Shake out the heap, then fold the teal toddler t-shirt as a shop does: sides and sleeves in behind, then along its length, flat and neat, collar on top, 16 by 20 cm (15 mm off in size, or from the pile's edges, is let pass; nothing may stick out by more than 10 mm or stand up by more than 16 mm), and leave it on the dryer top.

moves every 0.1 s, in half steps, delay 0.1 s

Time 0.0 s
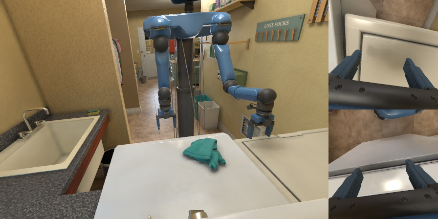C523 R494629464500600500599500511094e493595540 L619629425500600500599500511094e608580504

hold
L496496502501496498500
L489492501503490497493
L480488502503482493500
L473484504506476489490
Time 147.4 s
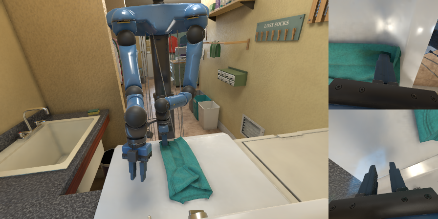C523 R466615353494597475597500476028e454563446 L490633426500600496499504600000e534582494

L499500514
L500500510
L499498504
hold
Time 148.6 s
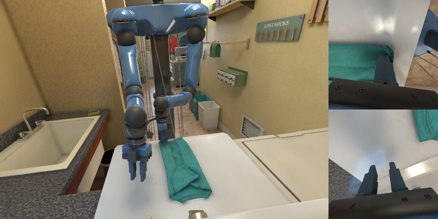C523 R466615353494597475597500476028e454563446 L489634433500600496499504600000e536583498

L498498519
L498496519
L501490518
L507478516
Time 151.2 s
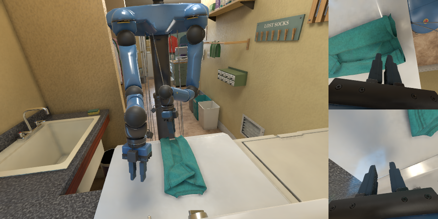C523 R466615353494597475597500476028e454563446 L502620435510598481545512588011e542585507

L517494491492530488503
L517498491492530488500
L516498493490530490504
L516498493490530490500
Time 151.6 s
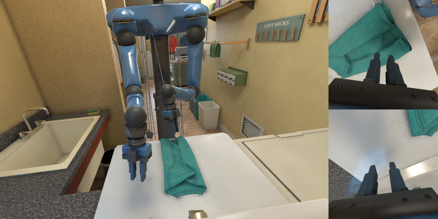C523 R466615353494597475597500476028e454563446 L507619432513595473565512575017e545585510

L516500493493530489505
L516498493493530489500
L516498493490530490504
L515500491490530490500
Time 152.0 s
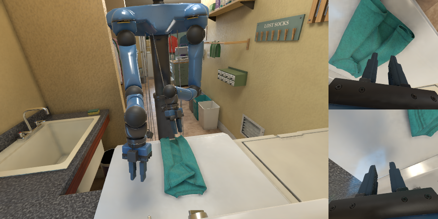C523 R466615353494597475597500476028e454563446 L510619430513592464582511557026e548586514

L515500491493530489504
L513498493493530489500
L512498494490530490504
L512500494490532490500
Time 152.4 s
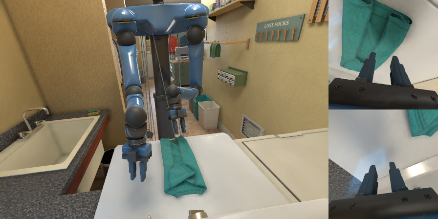C523 R466615353494597475597500476028e454563446 L513618429511589456593507536034e551586519

L512502494492530491500
L509502495493522492500
L505500497495516493500
hold
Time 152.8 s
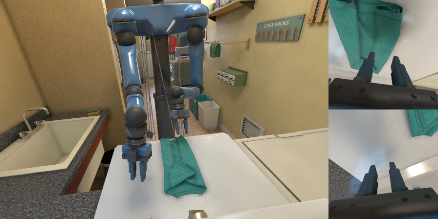C523 R467615353494597475597500476028e454563446 L516619427506585448599502515038e554585524

L501500498500502500503
L500500500500500500500
hold
hold
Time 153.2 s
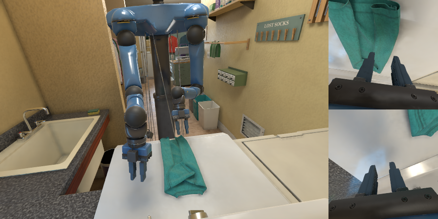C523 R466615353494597475597500476028e454563446 L516619427506585447599500511038e554585524

hold
hold
hold
L496502505507500498497
L491504508515500497493
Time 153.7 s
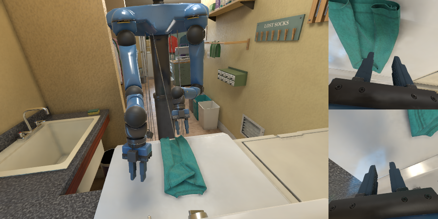C523 R466615353494597475597500476028e454563446 L516619427506585447599500511041e554585524

L484506513522498498500
L483510517527498496490
L483514517529498495500
L483518517529498495496
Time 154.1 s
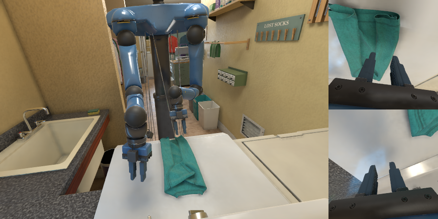C523 R466615353494597475597500476028e454563446 L513620430509592461599496512031e550586518

L485520516529498495500
L486522517529498495500
L486524517528498497500
L487530516527498498500
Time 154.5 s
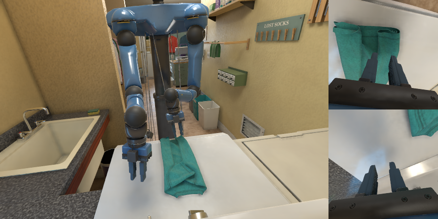C523 R466615353494597475597500476028e454563446 L510625433513597482599489511027e545585509

L490536512522498498500
L494538511520498498500
L497532507511498499500
L499522502503498500503
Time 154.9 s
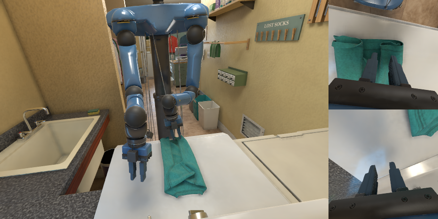C523 R466615353494597475597500476028e454563446 L508633436515599500598485510027e541585504

L502510501
L504502501500500500507
L504500501
L504500501500500500504
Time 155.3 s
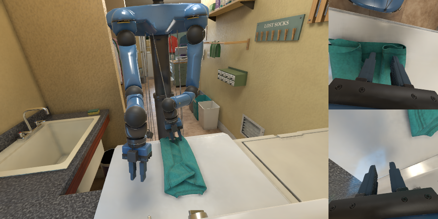C523 R466615353494597475597500476028e454563446 L508636437515599501598485511034e541585503

L504498501
L504498501500500500504
L506500502
L506500502500500500504
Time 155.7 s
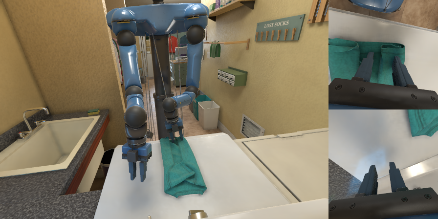C523 R466615353494597475597500476028e454563446 L509635437515599501598485511042e542585504

L504498501
L503498500
L503500500
hold
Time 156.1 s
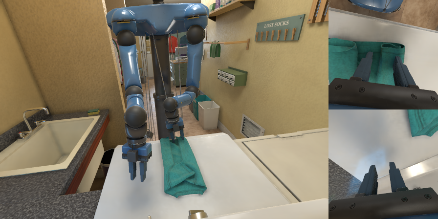C523 R466615353494597475597500476028e454563446 L510635437515599501598485511046e542585504

hold
hold
L500476500
L500454500500502500497
L496460499502514501500
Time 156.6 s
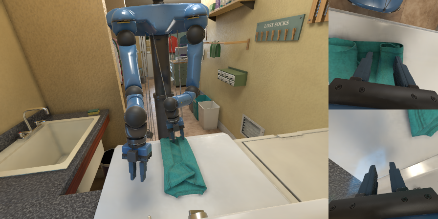C523 R466615353494597475597500476028e454563446 L510633437515599502598485511046e542585504

L494478498502528501493
L490488497502534501500
L486492499503534503496
L481494495503536503500
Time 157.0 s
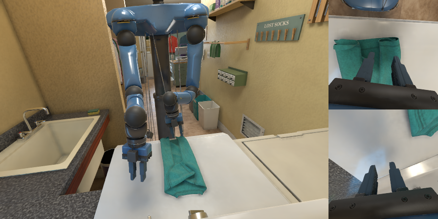C523 R466615353494597475597500476028e454563446 L509627436514599500599486494039e541585503

L479494494502536504497
L477494494502536504500
L474496494503536503496
L474498494503536503500
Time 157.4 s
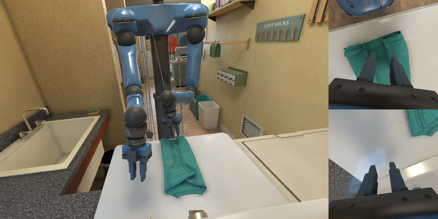C523 R466615353494597475597500476028e454563446 L504626435512599498594489467032e540584502

L475498493502536504496
L477498494502536504500
L478498495503534503497
L481500495503534503500
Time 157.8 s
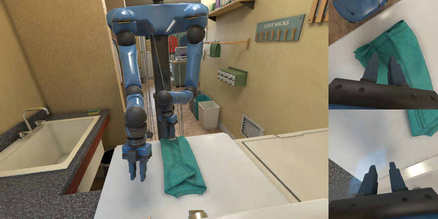C523 R466615353494597475597500476028e454563446 L499626434509600497581491442024e538584500

L483500496502536504497
L483502496502536504500
L483504496502536504496
L483504496503536503500
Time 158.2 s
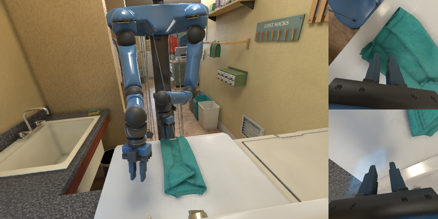C523 R466615353494597475597500476028e454563446 L495626433506600497562494422018e537583498

L483504496503536503497
L484506495502534504500
L484508495502534504500
L483508496502536504500
